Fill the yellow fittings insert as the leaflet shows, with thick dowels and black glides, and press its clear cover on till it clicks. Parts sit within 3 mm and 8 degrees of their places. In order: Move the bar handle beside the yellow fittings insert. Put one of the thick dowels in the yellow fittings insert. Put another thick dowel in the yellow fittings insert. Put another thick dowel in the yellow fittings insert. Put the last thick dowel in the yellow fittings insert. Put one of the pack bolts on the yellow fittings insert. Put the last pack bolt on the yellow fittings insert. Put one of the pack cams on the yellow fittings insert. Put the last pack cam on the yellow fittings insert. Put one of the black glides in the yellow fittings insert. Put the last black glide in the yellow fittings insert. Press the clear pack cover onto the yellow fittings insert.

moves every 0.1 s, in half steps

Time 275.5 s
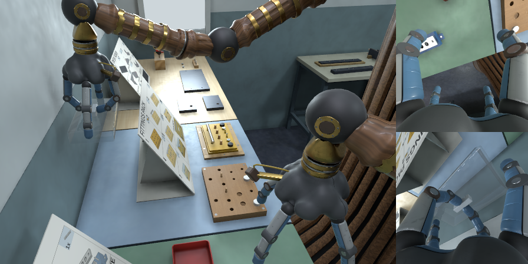C534 R420597423490599498402490483008t500486662i616500677m500514662r384500677e517560465 L549622337500600500448500585195t500610679i610500679m500390679r390500679e634578282

R518422510
R516448510e485474520
R516464510e478468557
R515468513e475462566
R516472515e480464558
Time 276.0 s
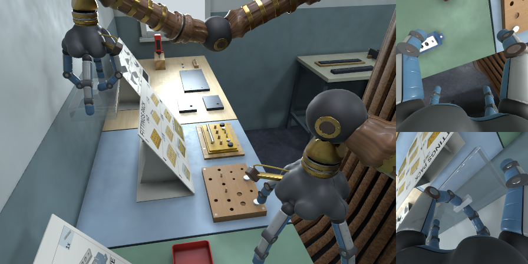C534 R424579425491600499402491483008t500486662i616500677m500514662r384500677e512553475 L549622337500600501447500585195t500610679i610500679m500390679r390500679e634578282

R517468514e481464550
R534462522e485462573
R554458532e489458600
R569464545e498464611
R585482556498502496500e513482611
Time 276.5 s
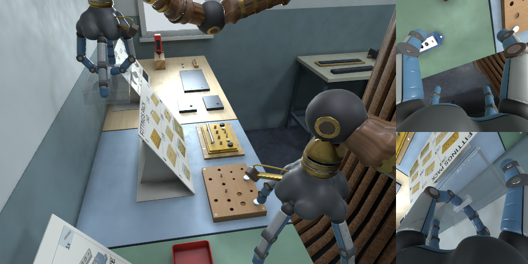C534 R435570432490599499402490483008t500486662i616500677m500514662r384500677e510545498 L549622337500600501448500585195t500610679i610500679m500390679r390500679e634578282

R593502559497502495500e523490608
R593518559e532494608
R592530557e538490606
R589542554499500494500e540484602
R586550553t500509492e543476599
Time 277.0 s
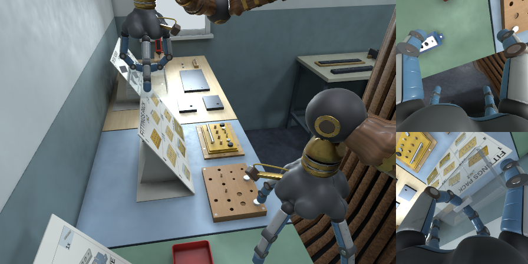C534 R460576447491600499402491484008t500486662i616500677m500514662r384500677e520543529 L549622337500600500447500585195t500610679i610500679m500390679r390500679e634578283

R582556550e544464596
R580562549e545458587
R577568548499502494500e550490571
R575570545e557528553
R572574542e562546544
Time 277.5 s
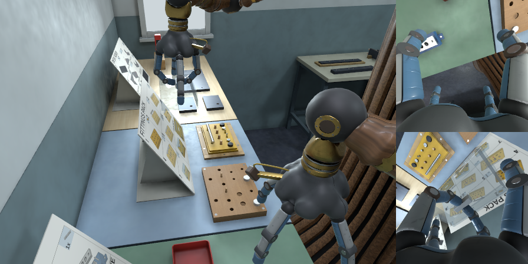C534 R481594461493600499401493485008t500486662i616500677m500514662r384500677e534540552 L549622337500600500447500585195t500610679i610500679m500390679r390500679e634578283

R572574542e568548542
R572572542e569544539
R571572540499500498500e570536536
R569574539
R569574539501502497500
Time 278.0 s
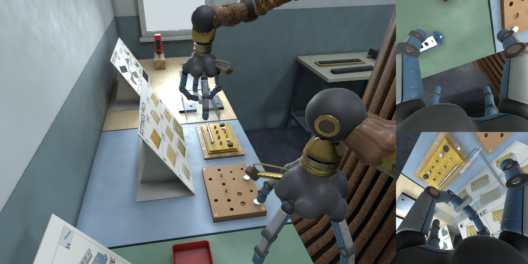C534 R499615472494600499401494485008t500486662i616500677m500514662r384500677e555552564 L549622337500600500448500585195t500610679i610500679m500390679r390500679e634578283

R567574540
R562574535
R556572531499500498500
R547566525m500489493
R533560520e534512506
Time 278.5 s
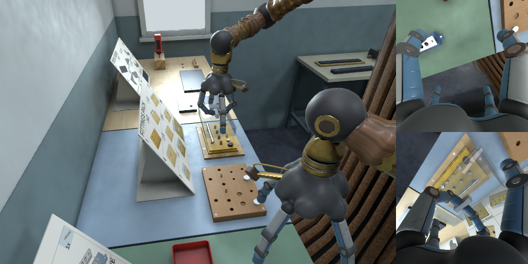C534 R515636482495600499401495485008t500486662i616500677m500514662r384500677e575560570 L549622337500600500447500585195t500610679i610500679m500390679r390500679e634578283

R521552512e518508501
R511538506
R504526500
R502518499
R502512499
